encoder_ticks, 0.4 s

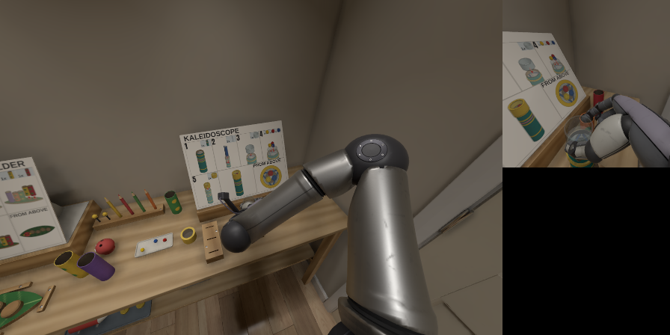R joints 130 31 43 135 55 93 23, 475 -141 189, 77 8 -64, 11 -99 0, 25, tips 13 13 104, 12 63 105, 5 38 53, -9 35 47. Torso joints 735. Base. Head -19 39. Camera 132 -29 639, 73 -25 -64, -32 -95 0
3522,2403,2535,3582,2673,3110,2310,25,13,13,104,12,63,105,5,38,53,-9,35,47,735,0,0,2048,1835,2496

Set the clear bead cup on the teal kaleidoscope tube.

3515,2402,2533,3582,2667,3109,2318,10,14,26,103,14,52,103,5,38,53,-9,35,47,735,0,0,2048,1835,2496
